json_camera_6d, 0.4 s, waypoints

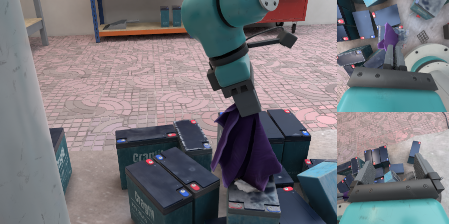R 440 -170 545, 13 0 99, 99 -3 -13, 94. L 153 -10 583, 43 84 35, -21 47 -86, 5. Camera 622, -3 -90 -43
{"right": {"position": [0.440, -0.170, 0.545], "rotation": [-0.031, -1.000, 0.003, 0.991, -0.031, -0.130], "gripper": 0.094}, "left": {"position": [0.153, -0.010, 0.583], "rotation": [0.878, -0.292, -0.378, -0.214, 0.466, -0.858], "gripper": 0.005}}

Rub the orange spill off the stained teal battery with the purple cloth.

{"right": {"position": [0.440, -0.170, 0.545], "rotation": [-0.031, -1.000, 0.003, 0.991, -0.031, -0.131], "gripper": 0.094}, "left": {"position": [0.114, -0.071, 0.633], "rotation": [0.888, -0.457, 0.046, 0.258, 0.412, -0.874], "gripper": 0.000}}
